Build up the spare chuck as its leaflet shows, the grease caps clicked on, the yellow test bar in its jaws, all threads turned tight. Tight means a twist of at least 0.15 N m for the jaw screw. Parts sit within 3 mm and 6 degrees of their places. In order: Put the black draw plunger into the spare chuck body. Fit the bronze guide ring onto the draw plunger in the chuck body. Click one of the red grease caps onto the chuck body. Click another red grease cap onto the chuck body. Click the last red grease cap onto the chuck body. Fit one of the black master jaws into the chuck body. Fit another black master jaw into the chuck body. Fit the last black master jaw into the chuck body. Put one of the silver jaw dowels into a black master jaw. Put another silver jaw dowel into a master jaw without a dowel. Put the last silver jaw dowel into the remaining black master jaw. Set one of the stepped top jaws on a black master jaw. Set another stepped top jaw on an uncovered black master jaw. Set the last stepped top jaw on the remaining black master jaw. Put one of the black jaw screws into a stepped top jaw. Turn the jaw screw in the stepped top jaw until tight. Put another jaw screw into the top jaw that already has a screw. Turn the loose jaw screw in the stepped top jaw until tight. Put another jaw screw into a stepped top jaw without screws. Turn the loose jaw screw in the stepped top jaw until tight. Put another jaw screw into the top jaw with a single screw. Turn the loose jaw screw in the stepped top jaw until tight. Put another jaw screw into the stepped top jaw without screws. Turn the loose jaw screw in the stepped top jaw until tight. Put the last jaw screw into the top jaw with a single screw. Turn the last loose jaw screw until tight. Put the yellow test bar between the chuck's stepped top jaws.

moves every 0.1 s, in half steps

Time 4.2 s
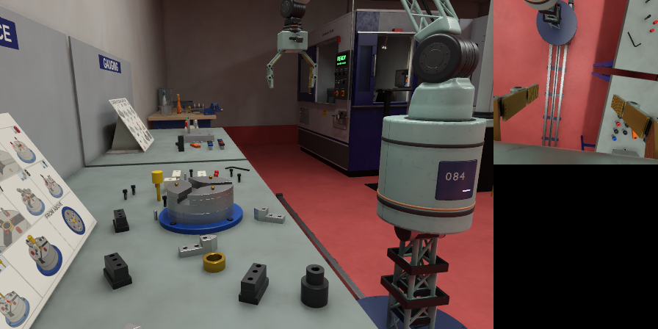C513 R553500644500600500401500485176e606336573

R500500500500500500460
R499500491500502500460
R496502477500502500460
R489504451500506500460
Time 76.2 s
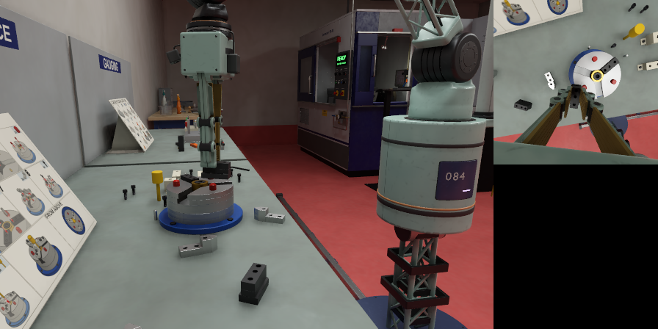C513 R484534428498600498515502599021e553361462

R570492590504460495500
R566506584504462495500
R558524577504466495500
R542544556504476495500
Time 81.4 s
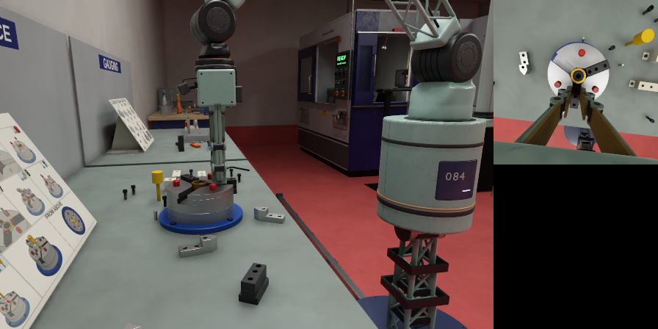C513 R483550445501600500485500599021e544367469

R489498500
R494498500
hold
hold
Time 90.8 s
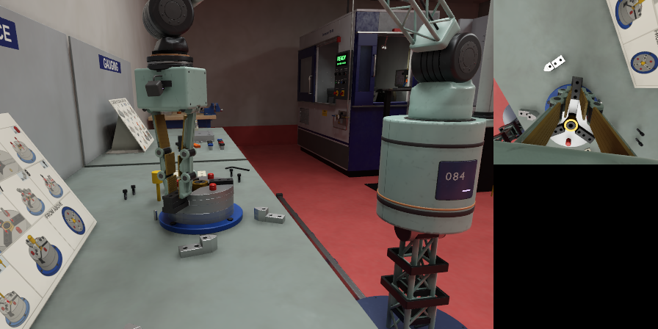C513 R464550421500600500407500536021e537379457

R500502500
hold
hold
R503500499
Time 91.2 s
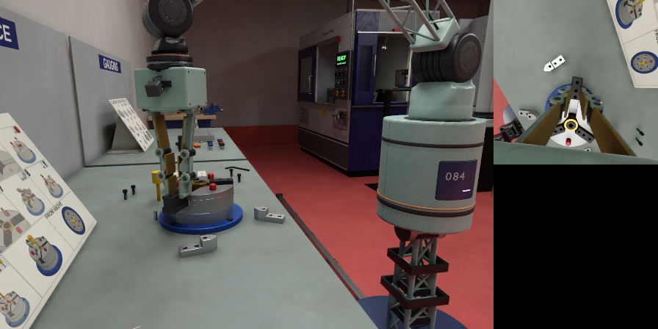C513 R464550421500600500407500536021e537380457

R503498499
R504498501
hold
R501498503
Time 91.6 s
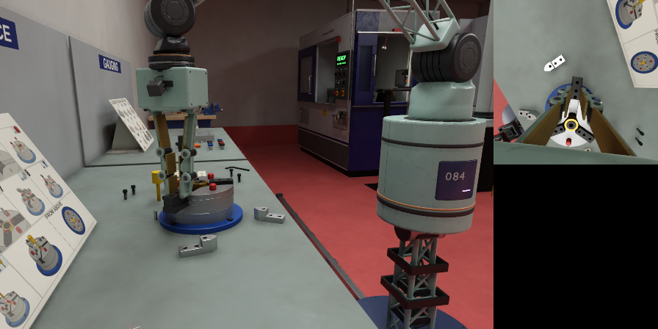C513 R464550421500600500407500536021e537379457

R499498502
hold
R497498501
R497498503
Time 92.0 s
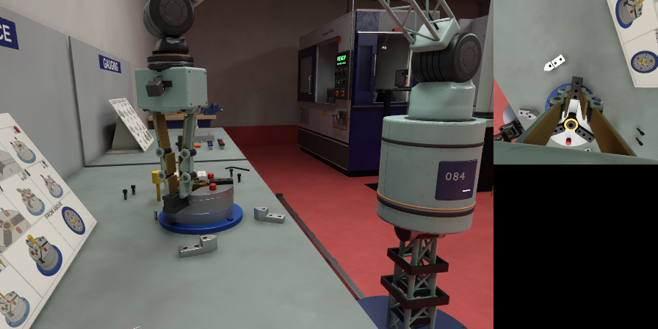C513 R464550422500600500407500536021e537379457

hold
R499498502
hold
R502498501
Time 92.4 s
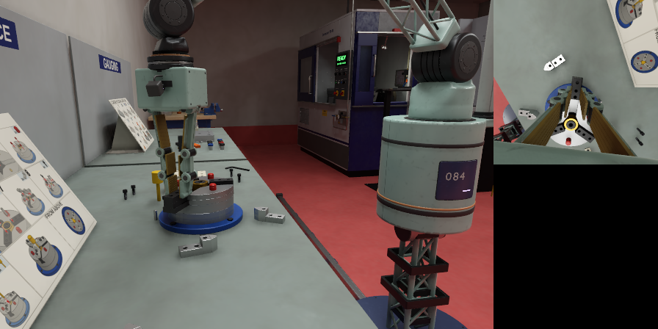C513 R464550422500600500407500536021e537379457

hold
R500498500
hold
hold
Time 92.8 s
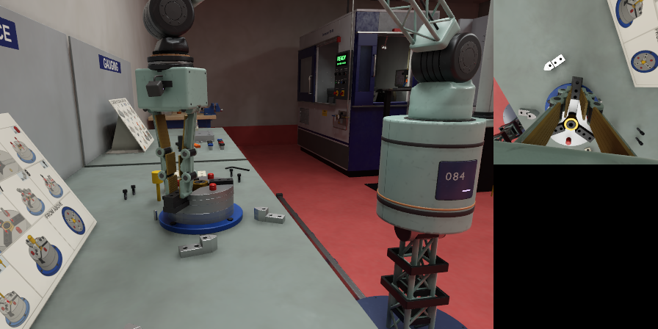C513 R464550422500600500407500536021e537379457

R502498505
R506498513
R510498523
R513498531
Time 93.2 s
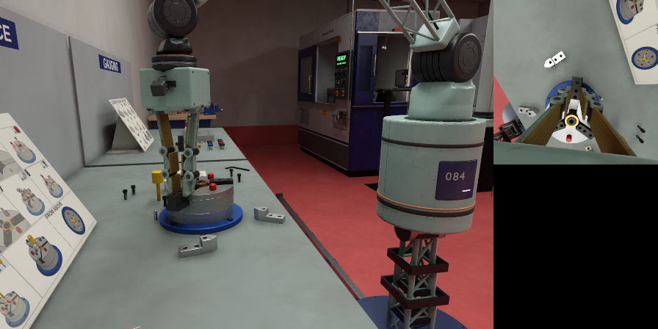C513 R466550425500600500407500536021e537378459

R514498536
R514498536
R513498531
R509498525503500499500
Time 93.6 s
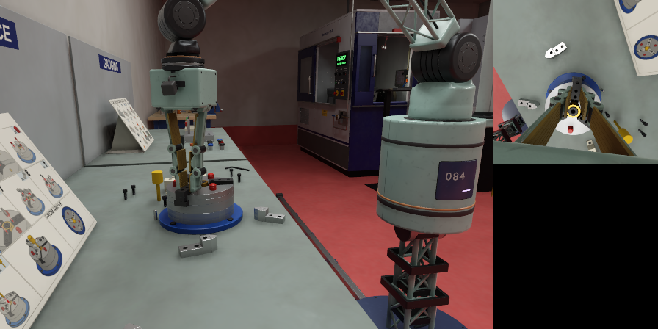C513 R468550432499600499407500536021e538375463

R506498517
R504498512
hold
R501498503
